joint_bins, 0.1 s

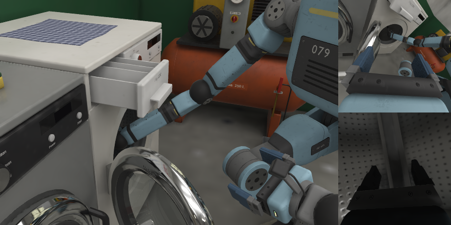R joints 23 30 -18 39 -40 -68 -134, 536 -759 346, 1 -95 -32, -36 -30 88, 75. L joints 18 34 -30 119 -83 48 -24, 488 100 723, 17 -98 -14, -88 -21 43, 94. Torso joints 23. Camera 872 441 1112, -43 -77 -47, -88 46 4

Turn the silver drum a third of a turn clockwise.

129 128 128 126 128 129 128 203 128 128 128 128 128 128 128 255 128
